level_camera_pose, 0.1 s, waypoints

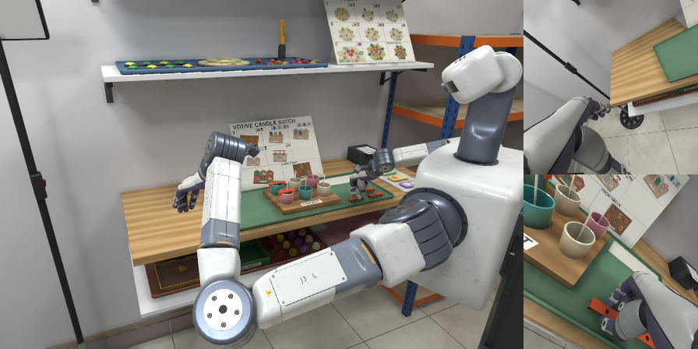R 399 654 1319, 0 100 0, -41 0 91, 6, tips 15 31 124, 16 61 125, 7 44 73, -10 40 65, -21 39 58. L -138 439 780, 0 100 0, 73 0 -68, 96, tips 15 12 123, 21 -106 124, 4 -106 125, -12 -107 122, -28 -104 102. Base. Camera 675, 1 39 92, 100 -2 0
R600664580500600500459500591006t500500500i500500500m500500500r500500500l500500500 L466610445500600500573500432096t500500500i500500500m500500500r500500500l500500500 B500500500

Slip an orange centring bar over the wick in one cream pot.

R600664580500600500459500591000t500508498i501494498m500500497r500500497l501500498 B500501500
